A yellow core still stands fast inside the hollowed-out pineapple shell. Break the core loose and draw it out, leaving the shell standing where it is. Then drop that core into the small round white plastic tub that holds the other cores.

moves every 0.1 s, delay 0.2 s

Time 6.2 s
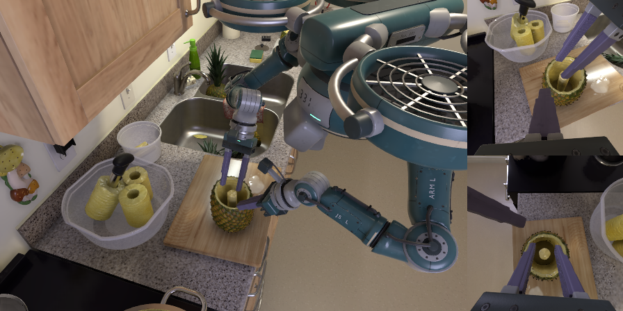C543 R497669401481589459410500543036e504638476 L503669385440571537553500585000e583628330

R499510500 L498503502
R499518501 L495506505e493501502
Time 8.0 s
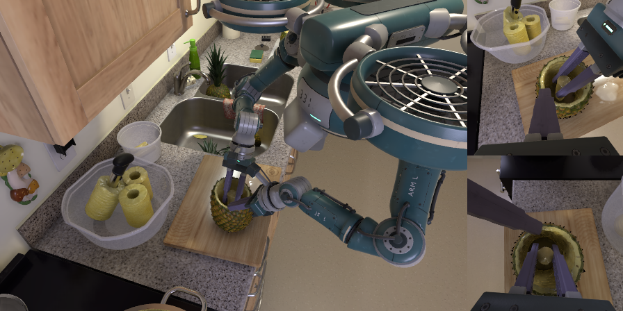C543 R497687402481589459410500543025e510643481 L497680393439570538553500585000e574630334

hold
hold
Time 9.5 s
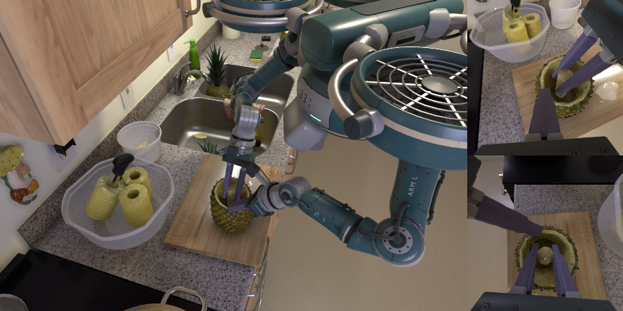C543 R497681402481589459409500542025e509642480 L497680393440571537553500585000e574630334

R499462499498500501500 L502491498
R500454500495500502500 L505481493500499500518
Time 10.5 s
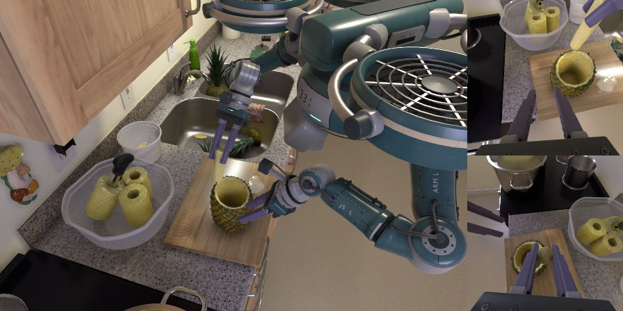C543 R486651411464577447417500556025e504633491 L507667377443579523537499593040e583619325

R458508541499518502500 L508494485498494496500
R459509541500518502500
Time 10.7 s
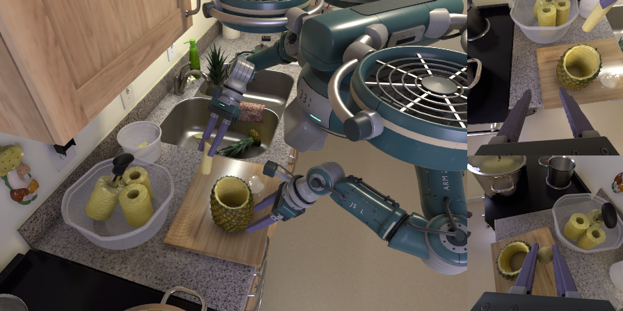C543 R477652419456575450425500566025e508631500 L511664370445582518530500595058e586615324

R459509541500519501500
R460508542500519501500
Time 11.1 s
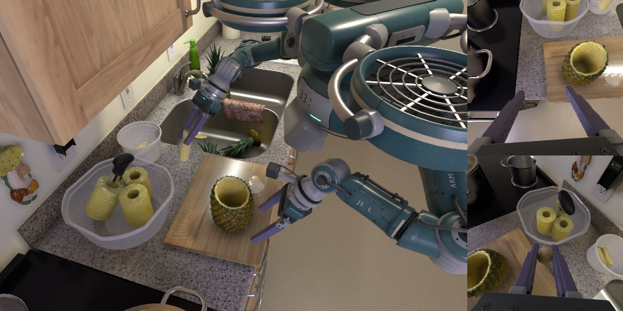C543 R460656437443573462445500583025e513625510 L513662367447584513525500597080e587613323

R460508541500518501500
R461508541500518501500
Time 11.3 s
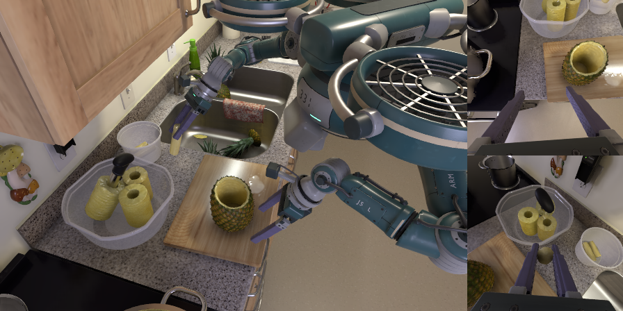C543 R449658448438573472459500591025e514623512 L513662367447584513525500597080e587613323

R461507542500518501500
R461506542500518500500
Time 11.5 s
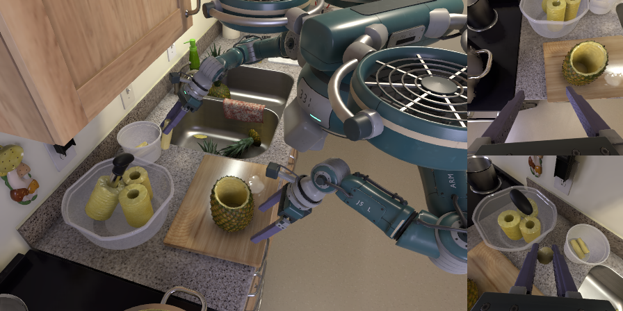C543 R443659454435573478468500595025e514623512 L513662367447584513525500597080e587613323

R462506541500518500500
R464506539501518500500
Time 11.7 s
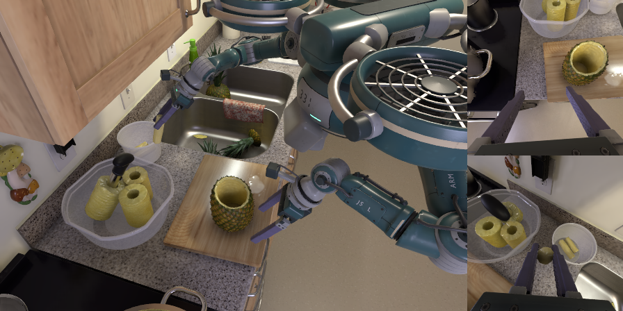C543 R435661463432572486480500598025e513624511 L513662367447584513525500597080e587613323

R470506532501515500500 L501500500
R477504524501511500500
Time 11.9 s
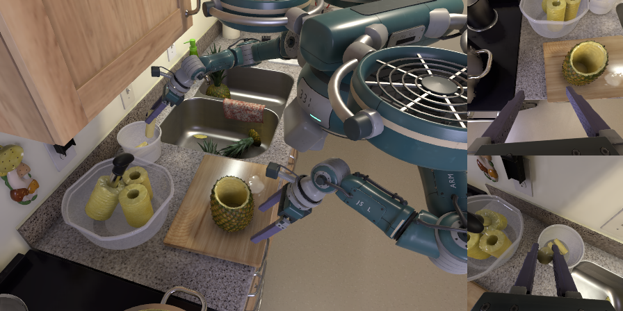C543 R425662474431572497497501600025e510626507 L513662367447584513525500597080e587613323

R488502512500506501500
hold
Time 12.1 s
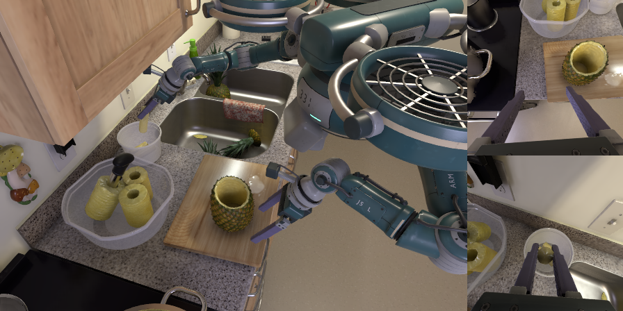C543 R420663479431573503505500600025e509626505 L513662367447584513525500597080e587613323

hold
R500500499
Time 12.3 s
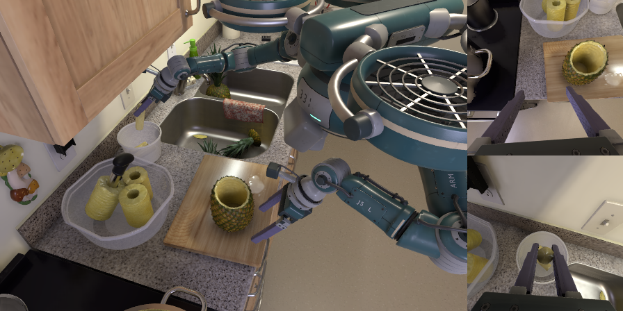C543 R417664483431572507510500599025e507626504 L513662367447584513525500597080e587613323

R499501499
R497507499500499501500
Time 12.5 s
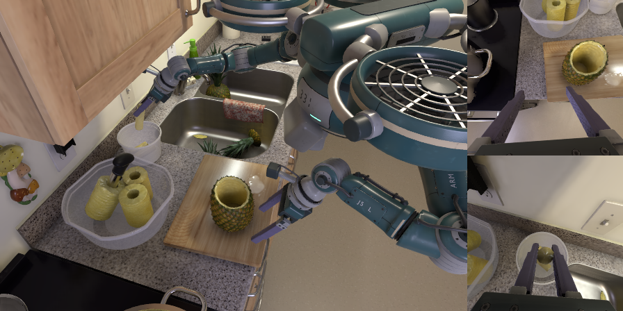C543 R417664483431572507510500599025e507627503 L513662367447584513525500597080e587613323

R495514499501499503500
R494522500501500505500
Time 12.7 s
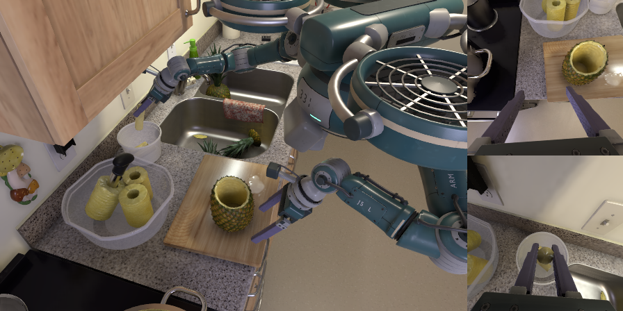C543 R416664483431572507510500599025e507627503 L513662367447584513525500597080e587613323

R492526500500500506500
R491528499500499506500
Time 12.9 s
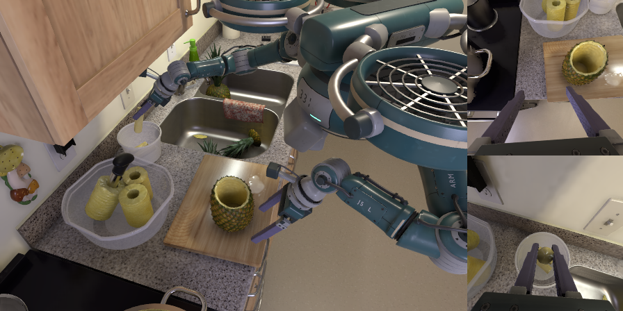C543 R415668482429570507509500600025e508628503 L513662367447584513525500597080e587613323

R492528499501499506500
R494521499501500505500e499504493
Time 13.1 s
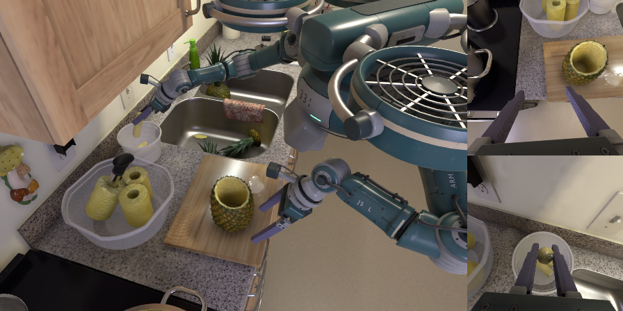C543 R413675482425566507509500600025e509632500 L513662367447584513525500597080e587613323

R495513498500500503500e494493500
R495508497500499502500e488482505
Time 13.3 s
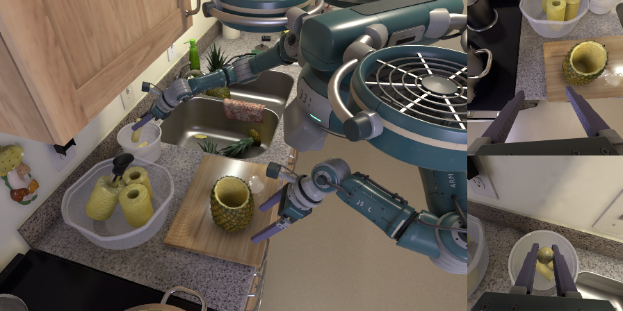C543 R412680482423563507509500600025e509634498 L513662367447584513525500597080e587613323

R498508501500500501500e489481506
Re494487504
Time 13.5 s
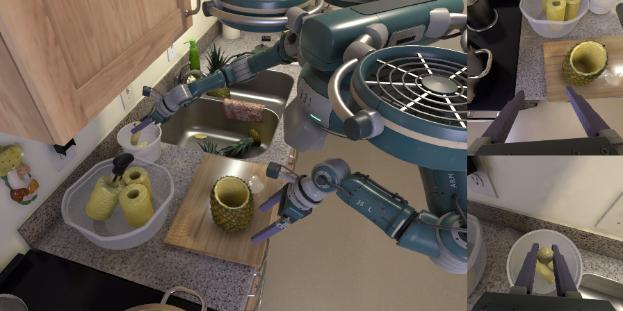C543 R411682482422562507509500600025e508632498 L513663367447584513525500597080e587613323

hold
R500500500
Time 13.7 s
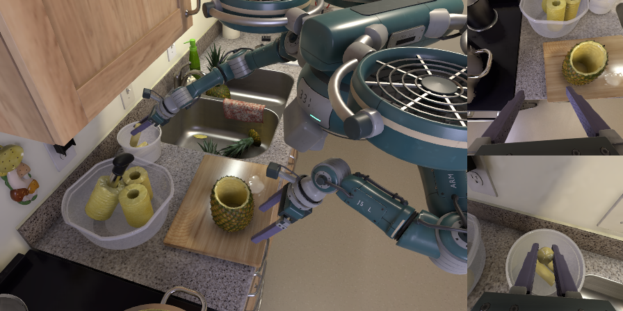C543 R410683482422562507509500600025e505628499 L513662367447584513525500597080e587613323

hold
R500500500500500500522
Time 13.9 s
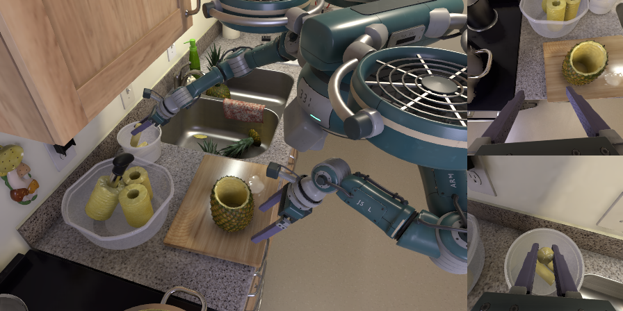C543 R411683482422562507509500600025e505627500 L513662367447584513525500597080e587613323

hold
hold
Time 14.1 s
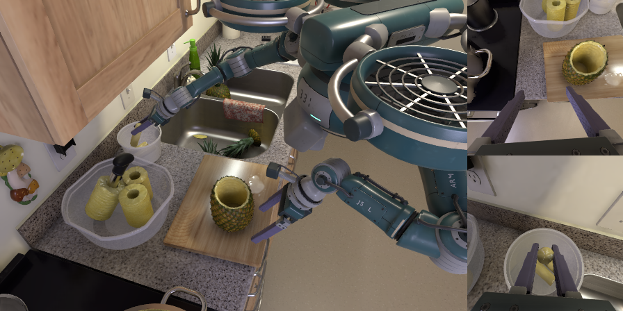C543 R410683482422562507509500600025e505627500 L513662367447584513525500597080e587613323

hold
R500500500
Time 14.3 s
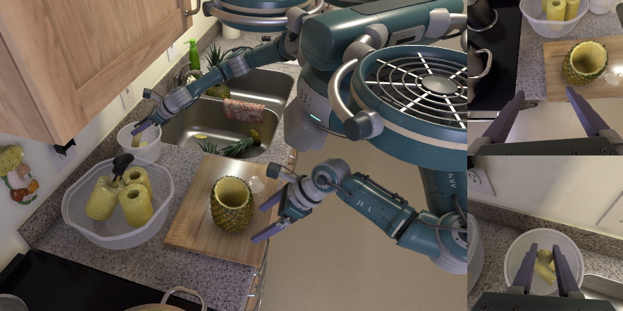C543 R410683482422562507509500600033e505627500 L513662367447584513525500597080e587613323

hold
R503496500500500500506
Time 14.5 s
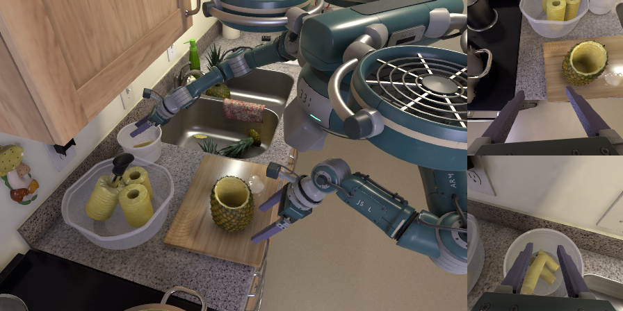C543 R410683482422562507509500600047e505627500 L513662367447584513525500597080e587613323

R509490499
R517483499500500500512
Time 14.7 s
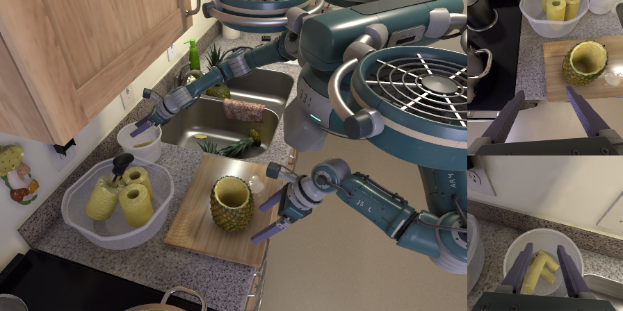C543 R411683482422562507509500600053e505627500 L513662367447584513525500597080e587613323

R524478498500500499500
R531476498500500495510e508474525
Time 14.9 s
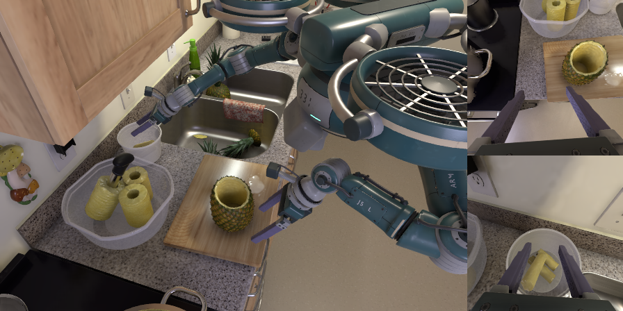C543 R413681482422562507509500600057e506626502 L513662367447584513525500597080e587613323

R537479497499500490500
R541484497498500486506
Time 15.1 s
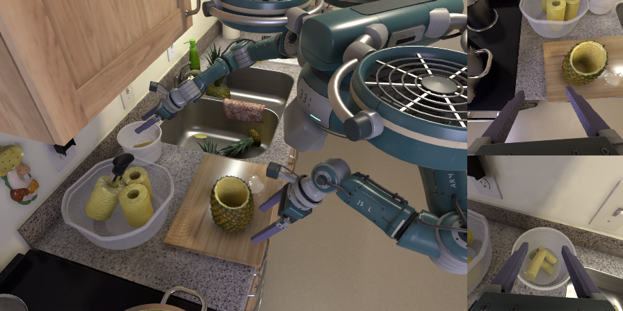C543 R419676481422563507509500600069e508623507 L513662367447584513525500597080e587613323

R542489496498500483500
R538491497499500484503
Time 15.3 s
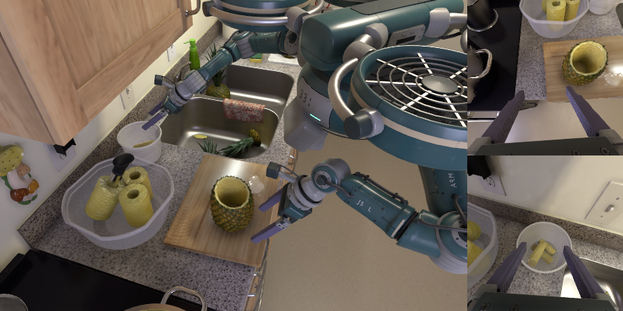C543 R427671481427569507509500600075e510617512 L513662367447584513525500597080e587613323

R530493497499500487500
R519496498499500491500
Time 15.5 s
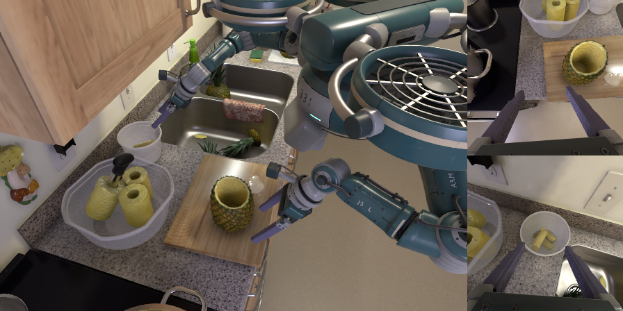C543 R435669480436577506509500600080e511611515 L513662367447584513525500597080e587613323

R509498499
hold
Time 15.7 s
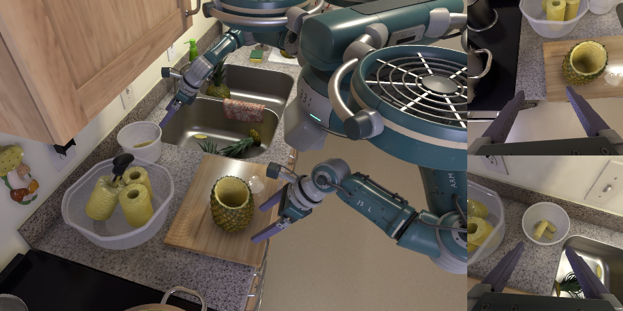C543 R441668480442581505509500600080e512608517 L513662367447584513525500597080e587613323

hold
hold
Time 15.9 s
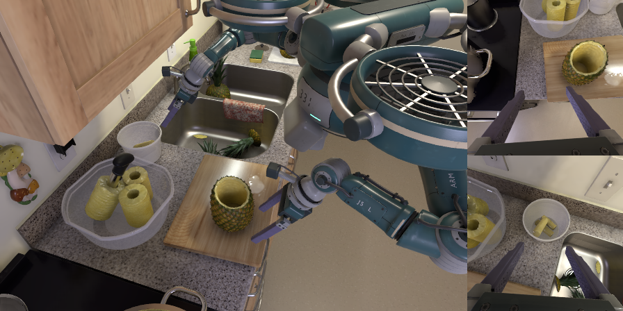C543 R442667480444583505509500600080e512607517 L513662367447584513525500597080e587613323

hold
hold
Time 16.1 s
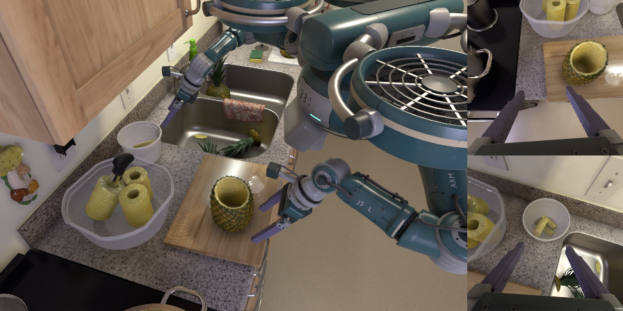C543 R442667480444583505509500600080e512607517 L513662367447584513525500597080e587613323

hold
hold
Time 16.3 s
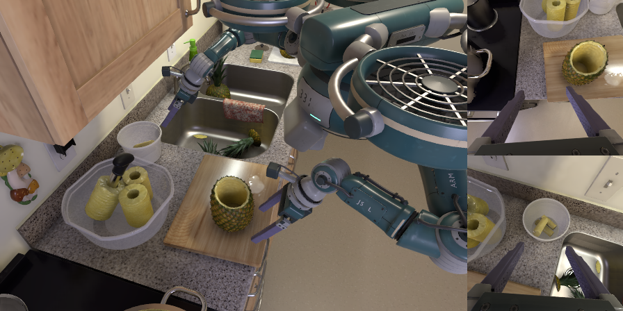C543 R442667480444583505509500600080e512607517 L513662367447584513525500597080e587613323

hold
hold
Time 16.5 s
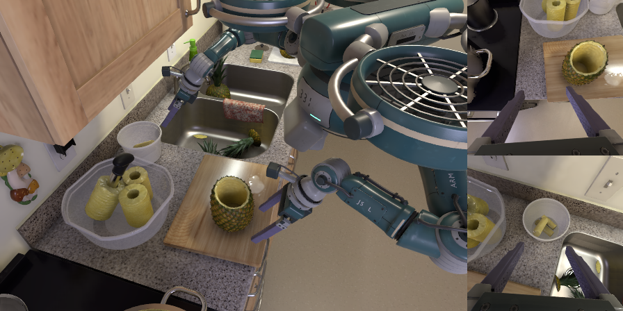C543 R442667480444583505509500600080e512607517 L513662367447584513525500597080e587613323

hold
hold
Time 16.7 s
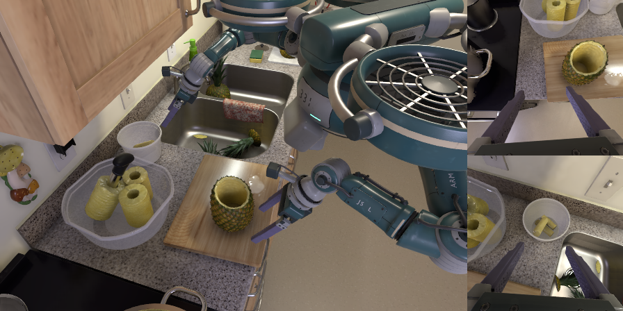C543 R442667480444583505509500600080e512607517 L513662367447584513525500597080e587613323

done
